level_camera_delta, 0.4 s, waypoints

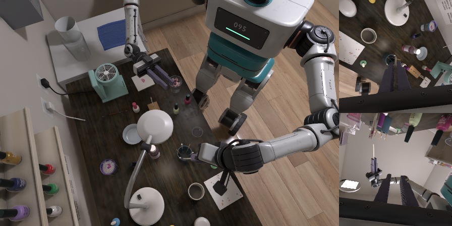R -36 788 484, 67 -4 -74, 73 21 65, 26. L 66 740 150, -37 91 18, -88 -41 23, 10. Base. Camera 994, -4 91 40, 100 4 0

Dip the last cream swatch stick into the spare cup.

R500500500 L506492623526535553498 B500500500
